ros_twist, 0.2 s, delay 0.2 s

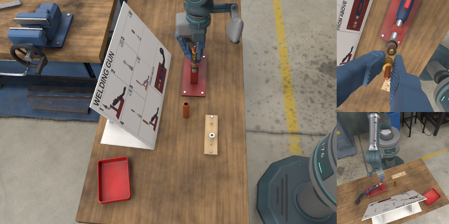R 636 -160 228, -1 0 -100, -98 -20 1, 14. Base. Camera 568 439 928, 14 -47 -87, -98 -19 -6

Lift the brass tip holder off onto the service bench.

twist: {linear: {x: 0.001, y: 0.230, z: -0.041}, angular: {x: -0.01, y: 0.00, z: -0.68}}
gripper: {position: 0.011}
cmd_vel: {linear: {x: 0.000, y: 0.000}, angular: {z: 0.00}}
